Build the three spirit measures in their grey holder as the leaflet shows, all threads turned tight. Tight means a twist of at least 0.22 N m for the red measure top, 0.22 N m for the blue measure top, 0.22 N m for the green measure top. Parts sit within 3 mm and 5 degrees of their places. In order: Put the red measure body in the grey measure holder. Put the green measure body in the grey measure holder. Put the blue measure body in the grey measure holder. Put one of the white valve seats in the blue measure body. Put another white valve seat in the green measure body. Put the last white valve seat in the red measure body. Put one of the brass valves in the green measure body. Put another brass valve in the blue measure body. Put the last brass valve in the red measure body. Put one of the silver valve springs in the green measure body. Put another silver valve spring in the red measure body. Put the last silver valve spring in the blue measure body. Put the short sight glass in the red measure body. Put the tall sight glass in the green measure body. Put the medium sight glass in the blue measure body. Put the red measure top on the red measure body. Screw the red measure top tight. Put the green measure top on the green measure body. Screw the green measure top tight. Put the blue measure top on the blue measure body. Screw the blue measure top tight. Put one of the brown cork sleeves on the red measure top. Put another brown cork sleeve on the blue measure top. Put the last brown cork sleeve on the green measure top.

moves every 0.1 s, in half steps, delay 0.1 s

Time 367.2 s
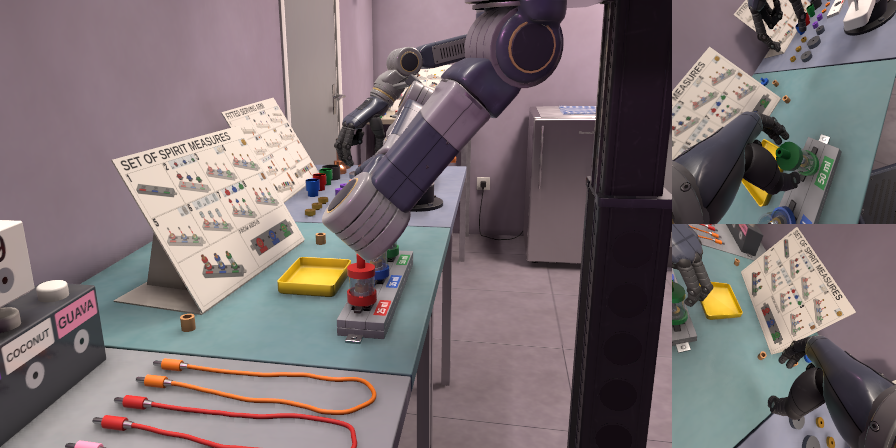C516 R514564603500600500406500465053t515513624i524580625m506581625r490540566l478539559e610499641 L522578541501600501573500431051t515487625i524420626m506420626r490460566l478461560e511558456

L502502496498456502500i500505500
L500502496498478502500t500495500i500506500m500506500
Lt500500499i500502499m500502499
Lt500496499i500505499m500503499r500500499l500500499
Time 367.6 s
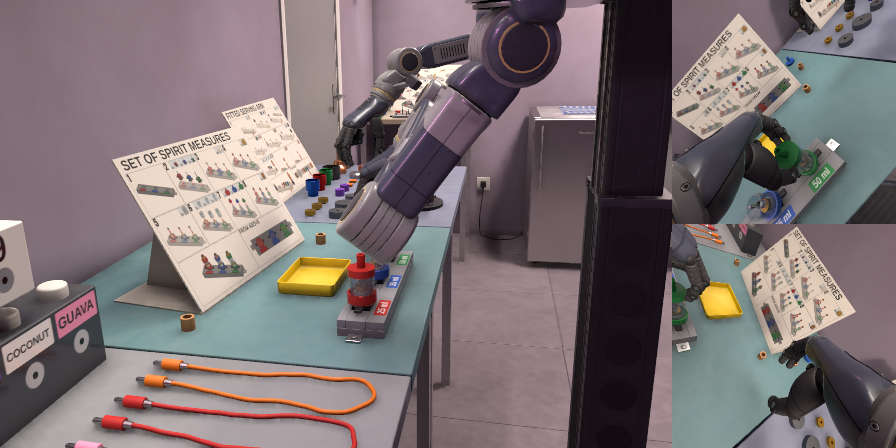C516 R514564603500600500406500465053t515513624i524580625m506581625r490540566l478539559e610499641 L522578541500600500585500448039t515481625i524427626m506427626r490460566l479461560e513561463

L502500496500506500500t501489498i499506499m500504498r500500497l500500497
L502500498500516500500t501487497m500505498l501500497
L502500498500530500500t501487497i499506499m500506498r500500497e484482469
L502500498500546500500t500487498i499508499r500500497l501499497
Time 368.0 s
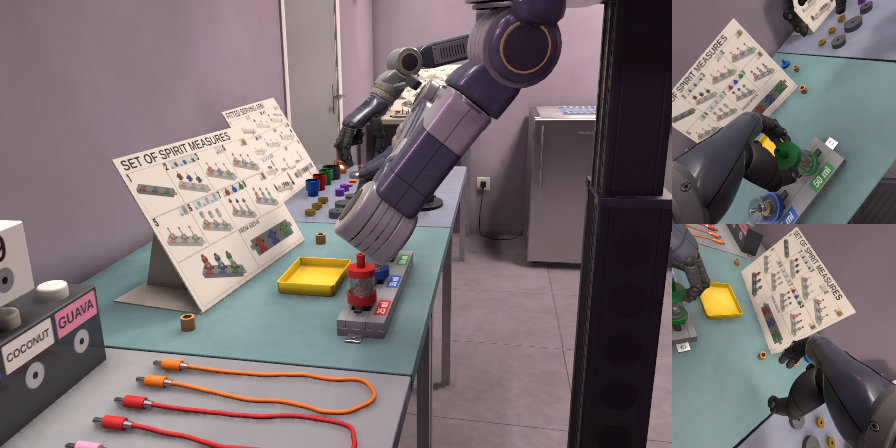C516 R514564603500600500406500465053t515513624i524580625m506581625r490540566l478539559e610499641 L522578541500600500580500440036t516479624i524428625m506427625r491460563l479461557e513560461

L502498498500558500500t500487498m500506499
L502498496500564500500t500485497i499509498m500507498r500500497
L502500498500566500500t500483496i499509498m500508498r500500497l500500498e475450439
L502500498500564500500l500500498
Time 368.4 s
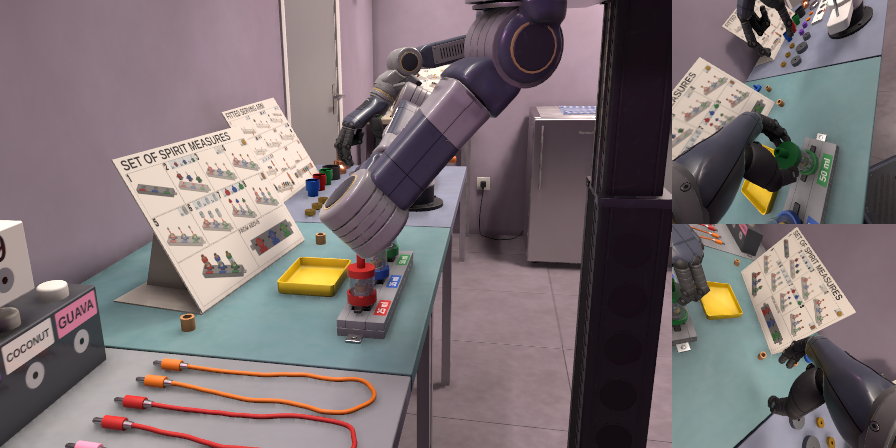C516 R514564603500600500406500465053t515513624i524580625m506581625r490540566l478539559e610499641 L522578541500600499547500412036t516479624i524428625m506428625r491460560l479460555e508553449

L502498498500564500500m500507498r499499498l500500498
L500500498500566498500
L500500498502566498500
L500498498502564500500r500499499l500499499
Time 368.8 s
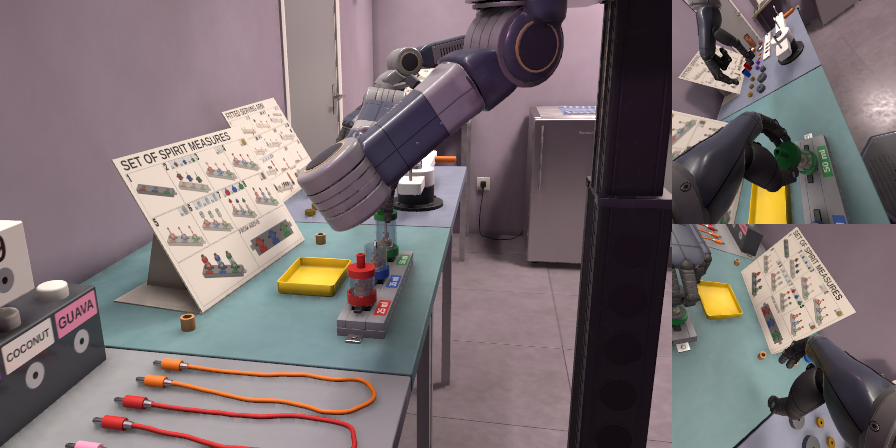C516 R514564603500600500406500465053t515513624i524580625m506581625r490540566l478539559e610499641 L522578541500600499499499400035t516479624i524428625m506428625r490460558l479460553e502541441

L500498498500564500500
L502498500500566498500
L502498500500566498500r500499499l500499499
L502498498500564500500
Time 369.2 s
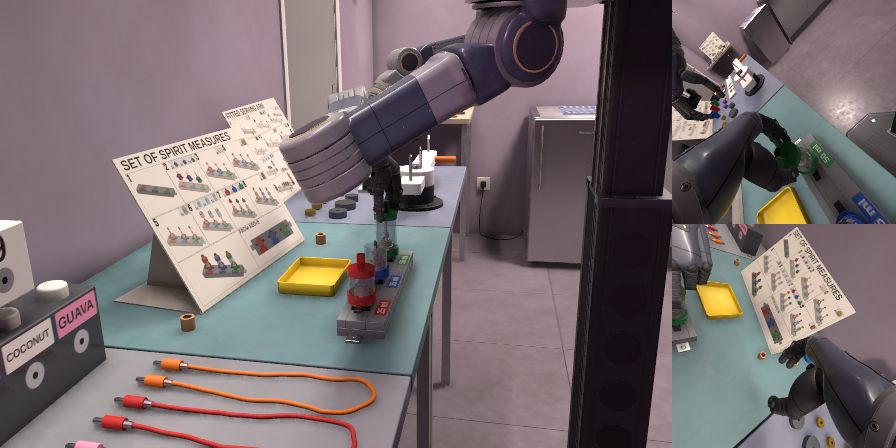C516 R514564603500600500406500465053t515513624i524580625m506581625r490540566l478539559e610499641 L522578541500600499446500416035t516479624i524428625m506428625r490459557l478459552e495532444

L502498498500564500500
L502500498500566500500t499483496r499499499e481488551
L502500498500566500500
L502498498500564500500
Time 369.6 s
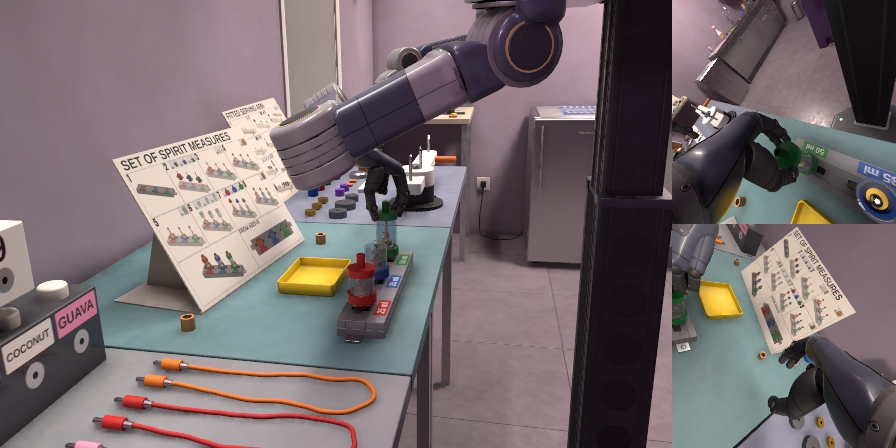C516 R514564603500600500406500465053t515513624i524580625m506581625r490540566l478539559e610499641 L522578541500600499412500452035t515479624i524428625m506428625r490458556l478458551e492530455

L500498498500564500500e485484561
L502498498500564502500
L502498498500562502500
L502498498500552500500
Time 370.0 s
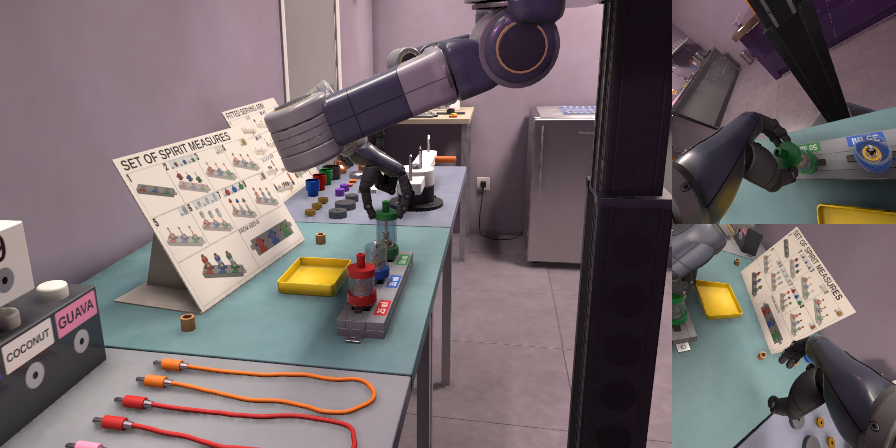C516 R514564603500600500406500465053t515513624i524580625m506581625r490540566l478539559e610499641 L522578541500600500400500499035t515479624i524428625m506428625r490457556l478458551e489527469

L502500498500536500500e496484536
L502500498500518500500
hold
hold
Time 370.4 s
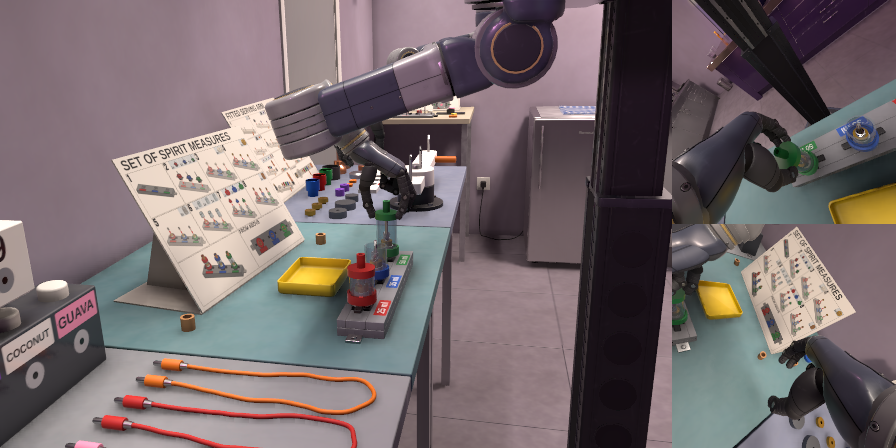C516 R514564603500600500406500465053t515513624i524580625m506581625r490540566l478539559e610499641 L522578541500600499401501516035t515479624i524428625m506428625r490457556l478458551e489525474

Lt500488498i499507499m500506499
Lt500496500i500502500m500502500
L500498498502498502500t500501500i500499500m500499500
L500498498502494502500t500502500i500498500m500498500
L502500498500482500500t500503500i500497500m500497500
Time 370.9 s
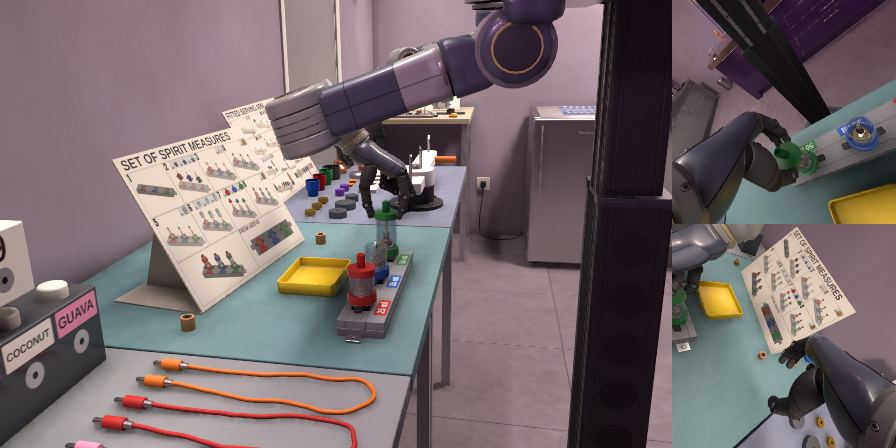C516 R514564603500600500406500465053t515513624i524580625m506581625r490540566l478539559e610499641 L522578541500600500401500515038t515481625i524427626m506427625r490457556l478458551e489525473

L502500496500466500500t500504500i500496500m500496500
L500500496500444500500t500505500i500493500m500494500r500500503l500502504
L500498498500428500500i500495500r500501504l500501503e508514429
L502498498500422500500r500502507l501502506
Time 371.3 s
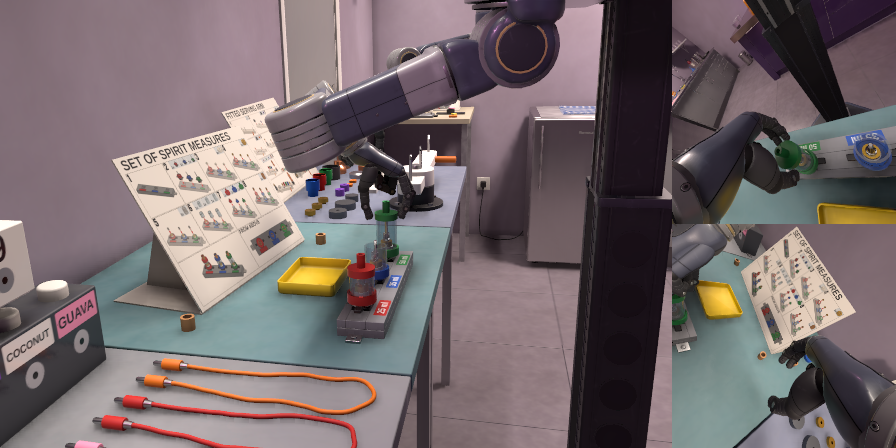C516 R514564603500600500406500465053t515513624i524580625m506581625r490540566l478539559e610499641 L522578541500600499402500481048t515485624i524422626m506421625r490458557l478459553e490528466

L502498498500422500500r500501504l501501504
L502500498502422500500r500500504l500500503e519510431
L502500498502422500500r500500502l500500502
L502498496500422500500r500500502
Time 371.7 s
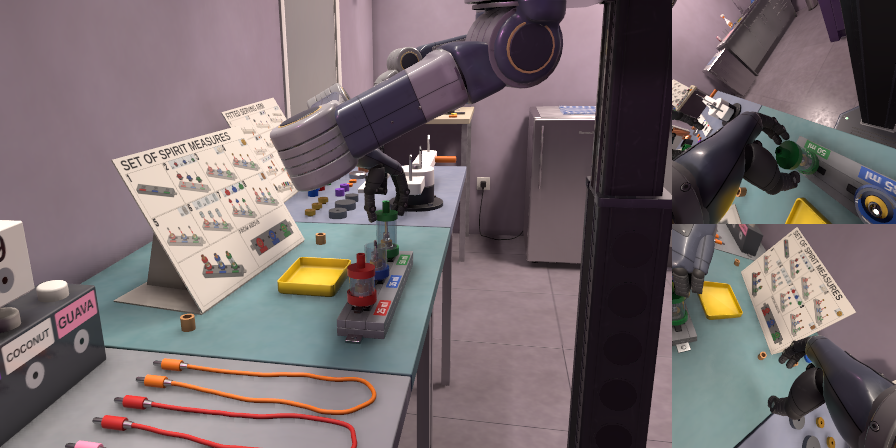C516 R514564603500600500406500465053t515513624i524580625m506581625r490540566l478539559e610499641 L522578541500600500435500424051t515486624i524420626m506420625r490459563l478460558e494531447

L502498498500420500500r500500502
L502500498500420500500r500500502l501500501
L502500498500422500500
L502500498500422500500r500501501
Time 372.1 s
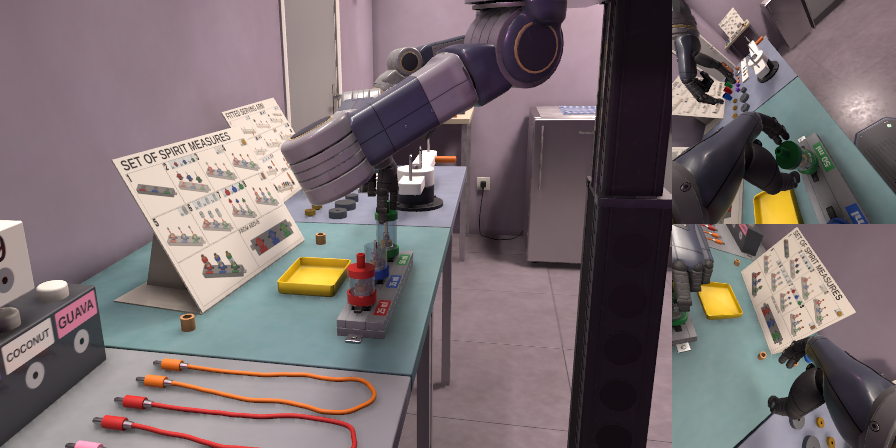C516 R514564603500600500406500465053t515513624i524580625m506581625r490540566l478539559e610499641 L522578541500600499483499401051t515486624i524420626m506419625r490459565l478461559e497533441

L500498498500420500500
L500498498500420502500
L500500498500420502500
L500500498498420500500
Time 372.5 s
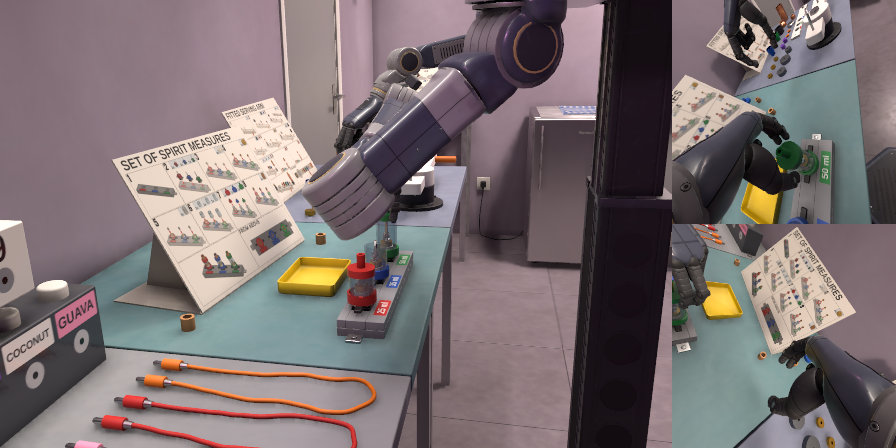C516 R514564603500600500406500465053t515513624i524580625m506581625r490540566l478539559e610499641 L522578541501600500542500409051t515486624i524420626m506419625r490460566l479461559e503545444

L500500498498424500500t500496500i500504500m500504500
L502502498498438502500t500495500i500505500m500505500
L502502496498454502500i500505500m500505500
L500502496498476500500t500496500i500505500m500505500
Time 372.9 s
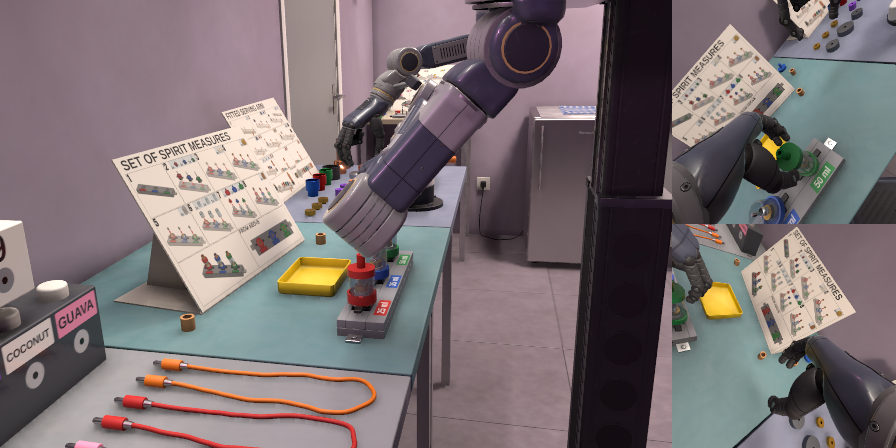C516 R514564603500600500406500465053t515513624i524580625m506581625r490540566l478539559e610499641 L522578541500600501584500445043t515483624i524424626m506424625r490460566l479461559e510558462

Lt500496500i500505500m500505500
L502502496498502500500t500496500m500505500e494492502
L502500498498506500500t501498500i500502500m500501500
L502500498500516500500t501491498i499504499m500503499r500500498l500500499
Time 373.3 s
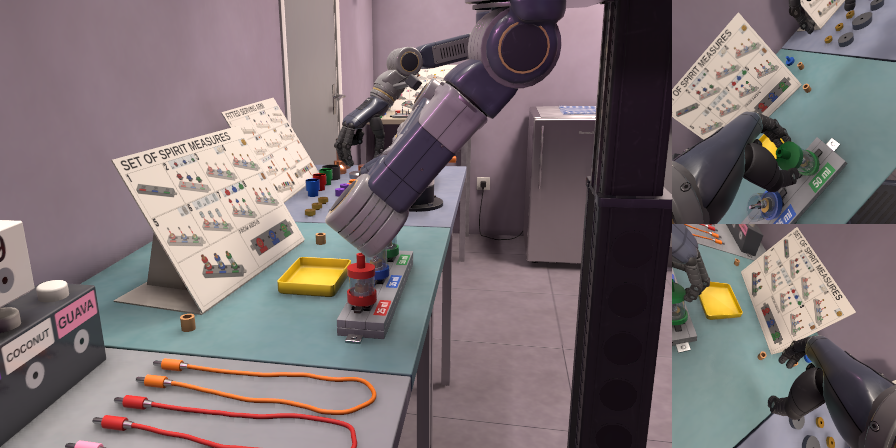C516 R514564603500600500406500465053t515513624i524580625m506581625r490540566l478539559e610499641 L522578541501600500584499446038t515482625i524428626m506428626r490460566l479461559e509557463

L502500498500528500500t501484497i499507499m500506498r500500497l500500497
L502500498500546500500t501482496i499508498l501500497
L502500498500560500500t500482496i499510498m500508497r500500497e479460435
L502500496500564500500r500500497l501499498
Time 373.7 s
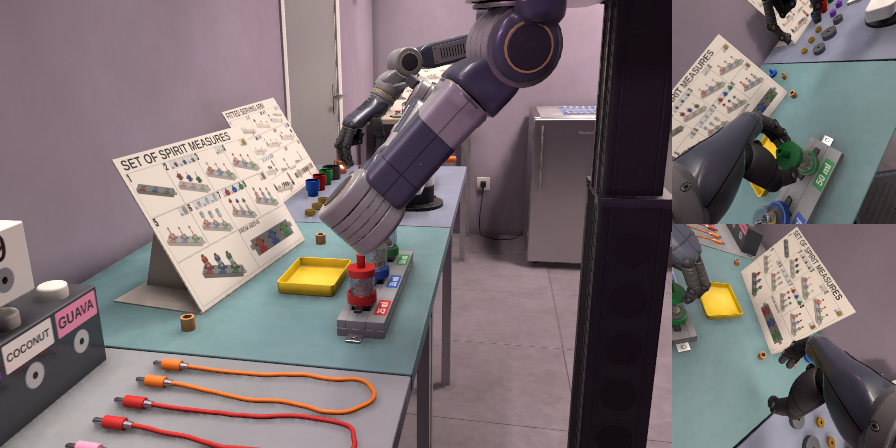C516 R514564603500600500406500465053t515513624i524580625m506581625r490540566l478539559e610499641 L522578541500600500567499426036t515479624i524428626m506428625r490460563l479461557e507555456

L502500498502564500500m500508498l500500498
L502498498502564500500r500500497l500500498
L502498498500564500500r500499497l500500498
L502500498500566498500
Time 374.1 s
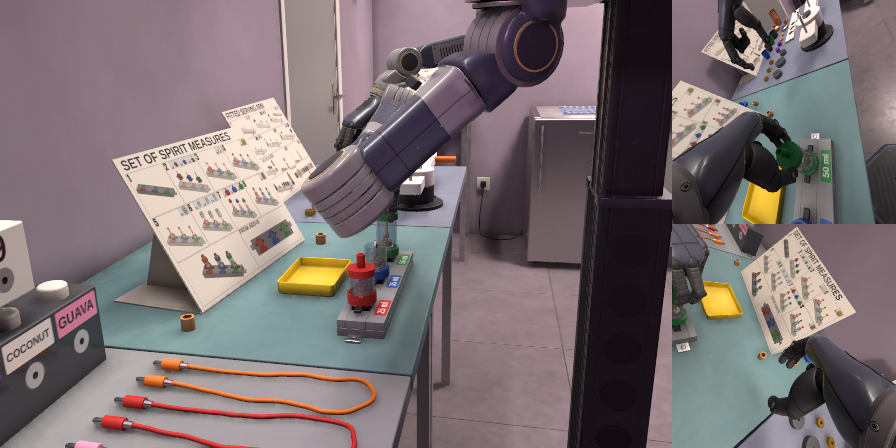C516 R514564603500600500406500465053t515513624i524580625m506581625r490540566l478539559e610499641 L522578541500600499518499402036t515479624i524428625m506429625r490460560l479460554e501541442

L502500498500566498500t501483497r500499497l500499498
L500500498500564500500
L500498498502564500500t501484497i499509498m500507498r500499498l500499498
L502498498502564498500t501485497l500499499
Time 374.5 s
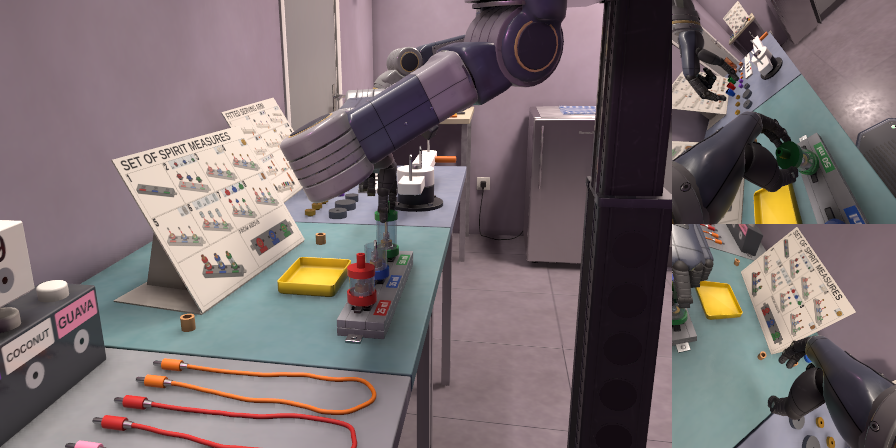C516 R514564603500600500406500465053t515513624i524580625m506581625r490540566l478539559e610499641 L522578541500600499474499403035t515479624i524428625m506429625r490459557l478459552e497532441

L502500498500566500500t500486497i499508498m500506498r500499499
L502500498500566500500t500487498r500498499
L502500498500566500500t500488498i499507499
L502498498500564500500e483492553
